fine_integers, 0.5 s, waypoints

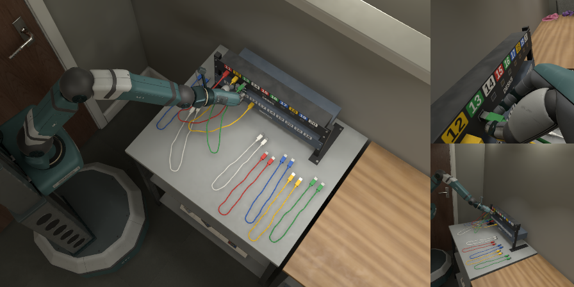R 713 -298 1009, 80 21 -56, 26 -97 0, 3, tips 16 33 124, 16 59 126, 7 45 62. Base. Camera 111 -866 2480, 25 29 -92, 75 -67 -1
71290,-29759,100932,-26520,-3462,-14028,330,1595,3334,12383,1572,5859,12567,684,4469,6240,0,0,0

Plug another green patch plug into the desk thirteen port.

71936,-29636,100931,-26523,-3462,-14025,0,1733,4031,12185,1674,5051,12250,680,4473,6275,-5,0,-3
